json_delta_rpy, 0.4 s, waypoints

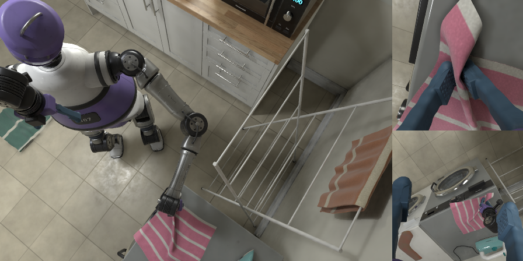R 303 57 1396, 0 0 -100, 0 100 0, 100. L 579 307 864, 0 0 -100, 17 98 0, 2. Camera 609 413 2104, -28 4 -96, 17 99 -1

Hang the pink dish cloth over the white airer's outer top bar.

{"right": {"position": {"x": 0.3, "y": 0.2, "z": -0.1}}, "left": {"position": {"x": -0.4, "y": 0.0, "z": 32.4}, "rotation": {"roll": 0.0, "pitch": 0.1, "yaw": -0.1}, "grip": 0.05}}
